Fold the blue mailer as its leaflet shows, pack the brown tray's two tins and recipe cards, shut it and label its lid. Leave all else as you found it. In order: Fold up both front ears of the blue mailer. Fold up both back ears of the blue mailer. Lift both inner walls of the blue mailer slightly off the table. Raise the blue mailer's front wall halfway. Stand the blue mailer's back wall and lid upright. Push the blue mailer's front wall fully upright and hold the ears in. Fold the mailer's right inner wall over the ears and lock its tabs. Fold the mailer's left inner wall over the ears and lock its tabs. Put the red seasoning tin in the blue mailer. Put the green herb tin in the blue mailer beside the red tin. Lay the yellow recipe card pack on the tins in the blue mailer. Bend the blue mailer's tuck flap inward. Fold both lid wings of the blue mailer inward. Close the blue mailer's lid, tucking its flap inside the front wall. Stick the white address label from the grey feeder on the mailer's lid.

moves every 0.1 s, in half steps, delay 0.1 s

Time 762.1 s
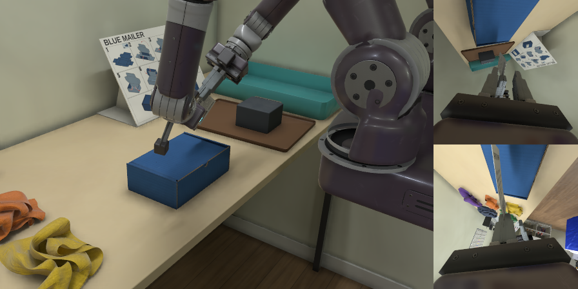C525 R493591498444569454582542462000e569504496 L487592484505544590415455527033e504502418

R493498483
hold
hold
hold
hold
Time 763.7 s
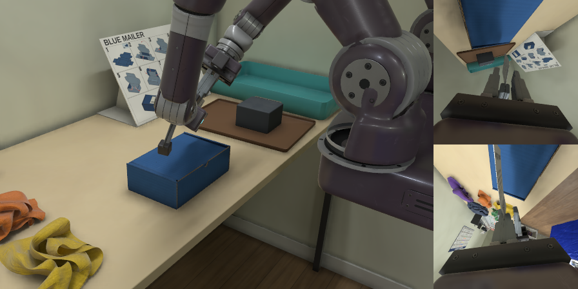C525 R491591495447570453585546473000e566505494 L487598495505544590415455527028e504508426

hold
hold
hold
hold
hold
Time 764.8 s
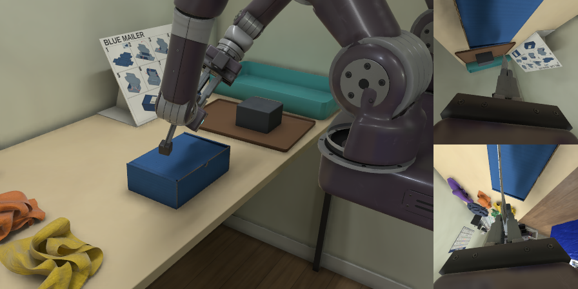C525 R492591495448571453585545473013e566505493 L487599497505543590415455527000e504510428

R507490505
R515482510500500500500
R523472516
R528466523499502498497
R526478536496504493500
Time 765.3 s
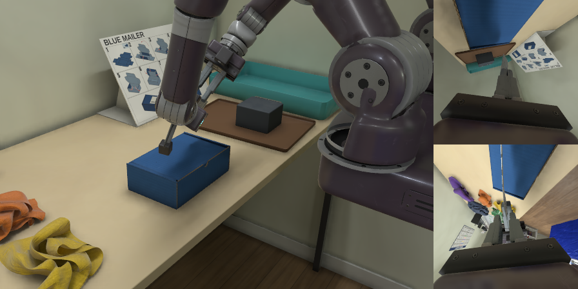C525 R494588497447570453585546473019e568503494 L487599497505544590415455527000e504509428

R521500548495506487495 L502498499501496497500
R511534563490512478500 L504496502505480481500
R503558577485518470497 L507494505511462463500
R502570582484520465500e468582560 L508492507513454455500e509504511
R504572581487522466494e483550531 L509494504514452452500e524506518
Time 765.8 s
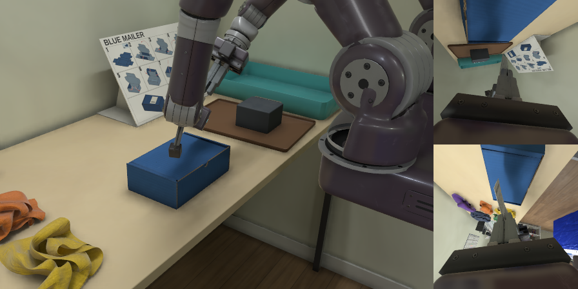C525 R498592512455574451588529462006e566508504 L488598498498540592406467512000e506510429

R504570581490524467500 L511496503518454452500
R503566577489520469500 L513498502521454453500
R502544547493514481500 L509504504523456452500
L507504505526456453500
L510504501529456455500
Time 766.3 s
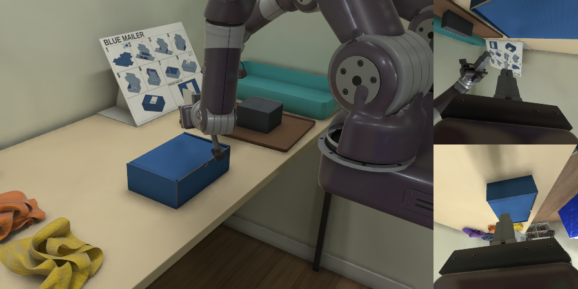C525 R498608532468580449584500446000e559529517 L490598499475531592406513469000e513512435

R501496495503500501500 L511506498530456457500
L508510502533458457500
L507514505536460458500
R500500500 L507516505540460461500
L509518504542462461500
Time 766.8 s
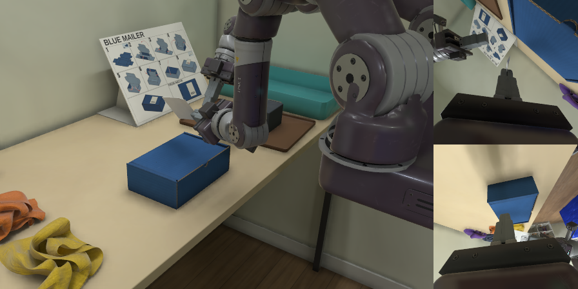C525 R498609532468581450584500445000e559529517 L492601500450520584438560449000e524521444

L510520501545462462500
L510522501546462464500
L509526504548464467500
L509528504550466471500
L508530502553466471500
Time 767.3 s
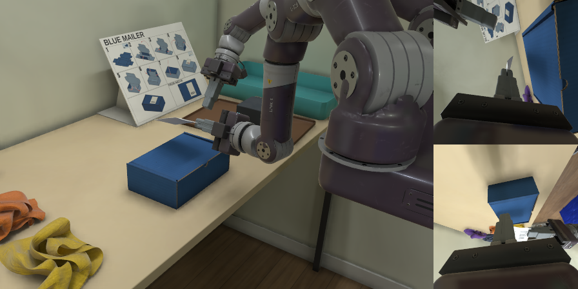C525 R498609532468581450584500445000e559529517 L494606501430510571477590464000e538534452

L508530502549470473500
L507520500532482484500
hold
L502498499502498499500
hold
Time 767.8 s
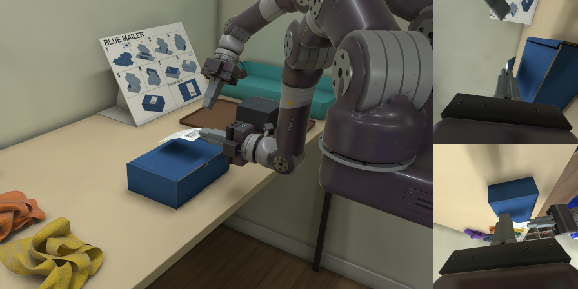C525 R498609532468581450584500445000e559529517 L496613502416502555501600499000e546545455

hold
hold
hold
Re503512494 L498498497
R500496496 L497498495
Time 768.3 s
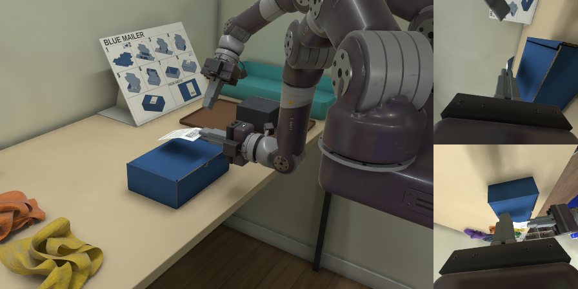C525 R498609532468581450584500445000e559529517 L496613502416502554502600499000e547545455

hold
hold
hold
R481506472 L508516493499504498500
R461514449 L515532489497508495500
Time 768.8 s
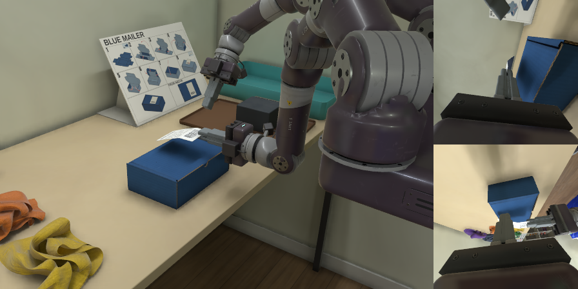C525 R498609531468581450584500445000e559529517 L496613502416502555502600499000e546545455

R452516438 L512534488496508493500
R451514440 L507530492495504491500
R451516440 L504528495495502491500
R452516442 L503522498495500491500
R453516444 L501512497
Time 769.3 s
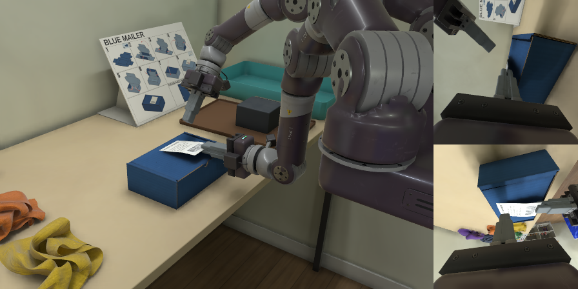C525 R485614516468581450584500446000e552532509 L498622500419510558508600495000e546549454

R456516445
R468518456
R479524473
R492528486
R500530496
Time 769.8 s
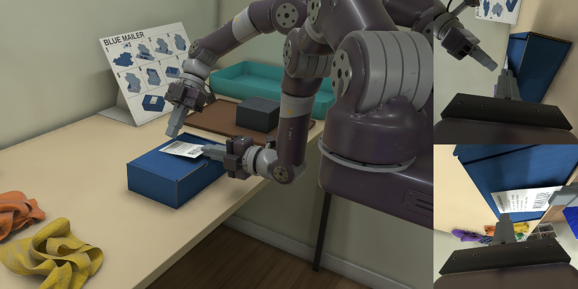C525 R476619506468581451584500446000e546539503 L498623500419512558510599494000e546549454

R502530499
R502526499 L500498500
R501516497e505530497
L499498498500500500510
L501496497
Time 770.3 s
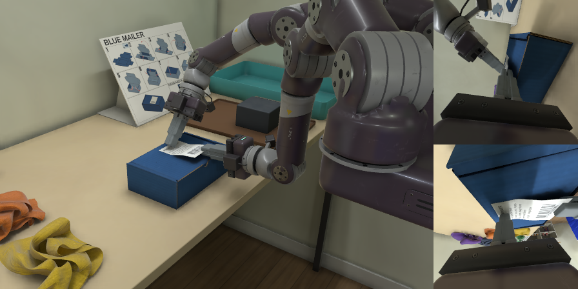C525 R476625506468581451584500446000e546546503 L498623501419512558510599494000e546549454

L502494496
L520494486499500498500
L538494473498500497500
L548496467498500497500
L545498469498500497500
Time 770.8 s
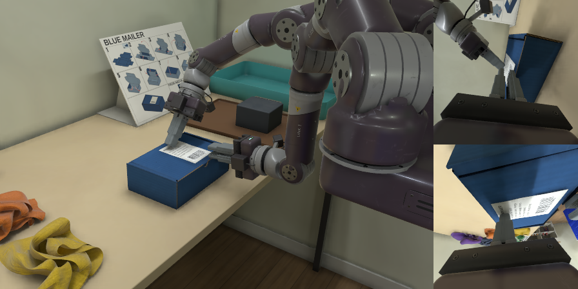C525 R476625506468581450584500446000e546546503 L502622498419513558511599493010e549547454

L525512476496500493503
L505526481494500490490
L488536488491500489500
L478540494491500489500
L475530501495500491500
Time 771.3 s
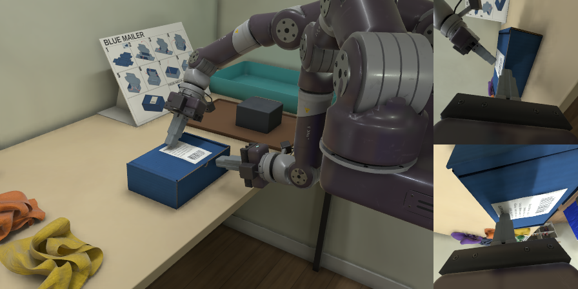C525 R476625506467581450584500445000e546547503 L506628492421523557519597487000e553546453

L481512507
L490502506
L496500500
hold
hold
R502508496
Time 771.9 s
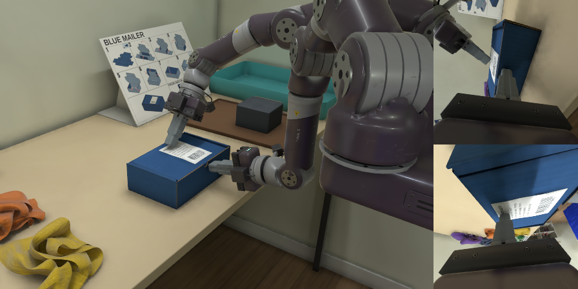C525 R476625506467581450584500445000e546546503 L503631493422526557522597486000e549548453

R504506495
R515506489
R527508482
R534508475
R538508473
R537508472
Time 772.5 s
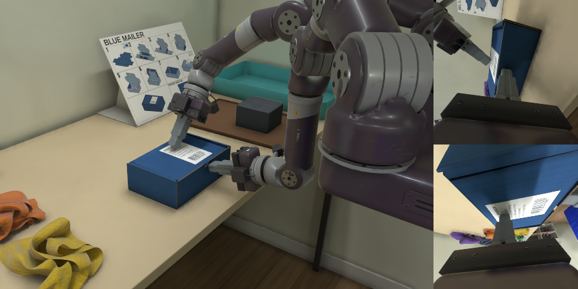C525 R479625504466581451584502445000e548541502 L503631493422526557522597486000e549548453

R538508473
R536508474
R536508474
R536508474
R537508472
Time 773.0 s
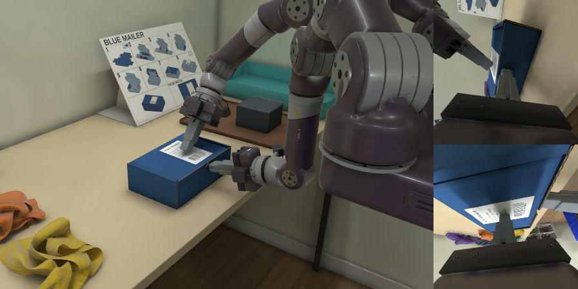C525 R486626499466581451584502445000e551534500 L503631493422526556522597486000e549548453

R538508473
R536508474
R524506481
R514506487
hold
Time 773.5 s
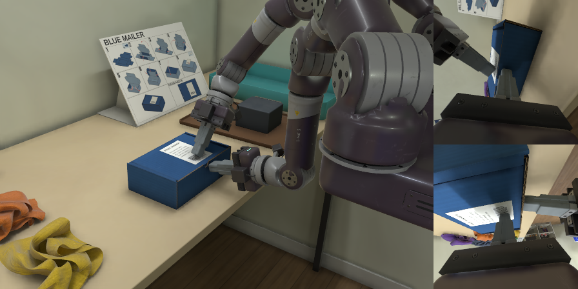C525 R494626494467581451584501445000e554529498 L503631493422526557522597486000e549548453

hold
R505494493
R506480494499500498510 L503500498
R506454503500500500507 L511500491
R516436516499500498527 L518496483500500500510
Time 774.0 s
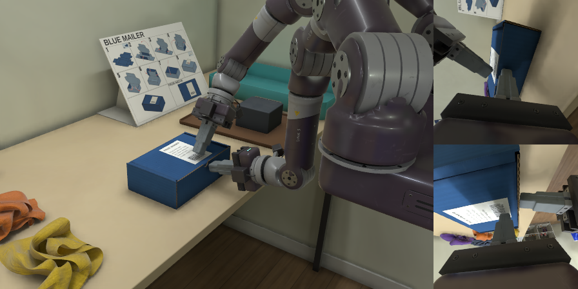C525 R495623494467581451584500445010e554527498 L503631493422526557522597486000e549548453

R536436542 L521484469499500498508
R554446568500498500540 L517474458497500495519
R564454581500498500521 L488468444495500491500
R566456584500500500527 L462466434493498488532
R564456585 L447464429492498486500
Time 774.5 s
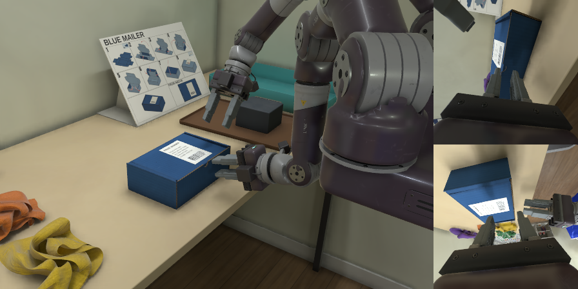C525 R505610507467580450584501445048e562516504 L505627485423530556525595484024e550541452

R563454584501498497522e543486538 L445462426489500485517
R565454583 L447462425489500485500
R563458577 L448462426492498486518
R542474547 L449462428492498486500
L448462426492500486517
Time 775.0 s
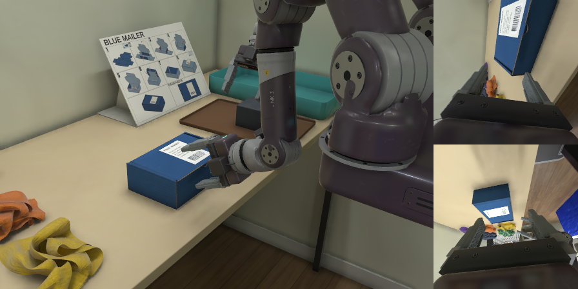C525 R522597531467580450584500445094e573511514 L490616464429547552539588475077e530523442

R502498499 L448462426492500486500
L450464430492498486500
L469476455493498492500
hold
L500498500
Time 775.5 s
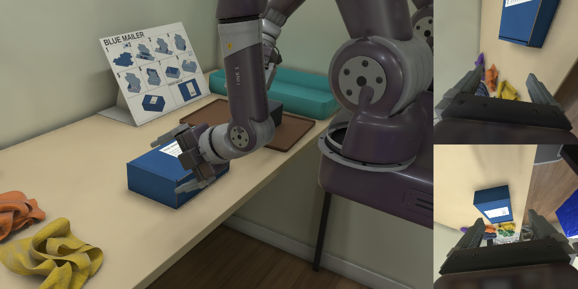C525 R523597531468581450584500446094e574511515 L479608449434557549548582469094e514507424

L501498502500500500500
hold
hold
hold
hold
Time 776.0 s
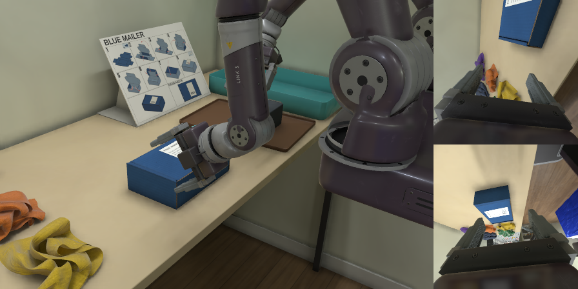C525 R523597532468581450584500446094e574511515 L479608449434557548548582469094e514506424

hold
hold
hold
hold
hold
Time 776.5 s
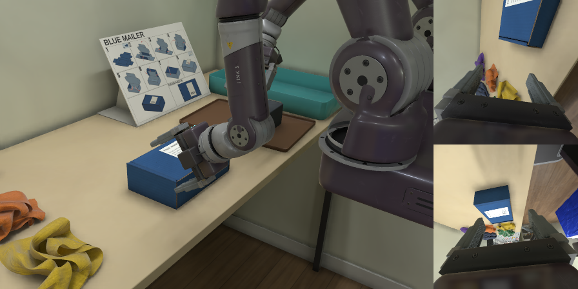C525 R523597532468581450584500446094e574511515 L479608449434557548548582469094e514506424

hold
hold
hold
hold
hold
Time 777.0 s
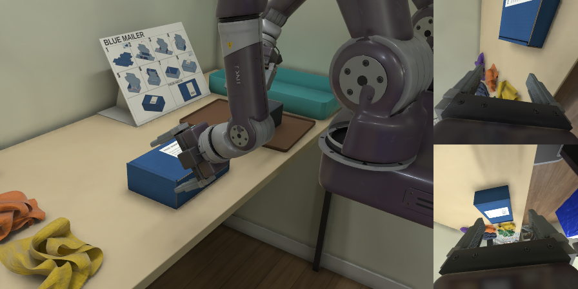C525 R523597532468581450584500446094e574511515 L479608449434557548548582469094e514506424

done
